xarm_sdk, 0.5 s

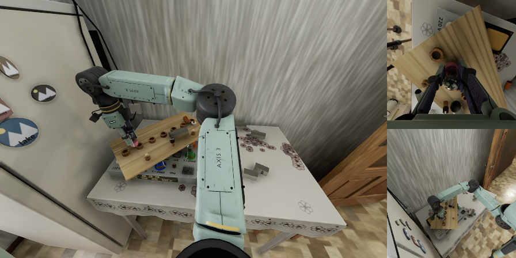R 526 422 194, 8 -7 -99, 86 50 3, 27. Base. Head 20 38. Camera 237 30 563, 74 27 -62, 34 -94 0
arm.set_servo_cartesian([525.6, 421.9, 194.4, 178.1, 5.9, 120.0])
arm.set_gripper_position(194)
base.move(0.0, 0.0, 0.0)
head.move(20.1, 38.0)

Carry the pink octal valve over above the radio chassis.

arm.set_servo_cartesian([513.5, 415.5, 194.3, 177.9, 6.2, 119.6])
arm.set_gripper_position(121)
base.move(0.0, 0.1, 0.0)
